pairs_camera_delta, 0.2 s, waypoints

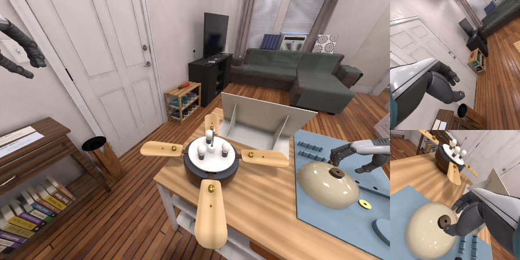R 538 127 457, 0 78 63, -84 -34 42, 44, tips 15 17 124, 21 76 126, 4 77 125. L -388 -150 308, -1 51 86, 5 86 -51, 26, tips 15 -26 124, 21 -68 125, 5 -68 125. Base. Head 0 39. Camera 544, 0 -78 -63

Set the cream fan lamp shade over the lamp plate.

R: position x=+1 y=+15 z=+16 rotation rx=+0.0 ry=-0.4 rz=-0.3 grip=+7 thumb thumb_x=+0 thumb_y=-4 thumb_z=+0 index index_x=+0 index_y=+4 index_z=+0 middle middle_x=+0 middle_y=+3 middle_z=+0 | L: position x=+0 y=+0 z=+0 grip=-1 thumb thumb_x=+0 thumb_y=+0 thumb_z=+0 index index_x=+0 index_y=-1 index_z=+0 middle middle_x=+0 middle_y=+1 middle_z=+0 | base forward=+0 left=+0 turn_left=+0.0 | head pan=-0.1 tilt=+0.1
